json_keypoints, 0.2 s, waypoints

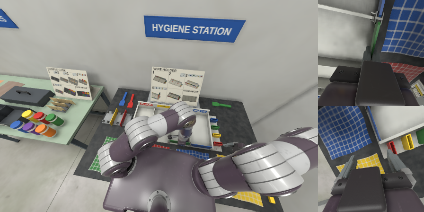R 229 -397 134, 9 42 -90, 98 -21 0, 92. L 281 -109 36, 0 1 -100, -100 0 0, 7. Base. Camera 13 8 875, 57 9 -81, 16 -99 0
{"right": {"points": [218.3, -447.2, 242.4, 174.2, -385.2, 134.1, 283.3, -408.4, 133.8]}, "left": {"points": [281.4, -110.1, 156.2, 267.4, -109.4, 36.3, 294.8, -109.4, 36.2]}, "base": [0.0, 0.0, 0.000]}

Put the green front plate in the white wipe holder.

{"left": {"points": [281.5, -109.9, 150.8, 271.4, -109.3, 30.8, 291.4, -109.3, 30.8]}, "base": [0.0, 0.1, 0.000]}
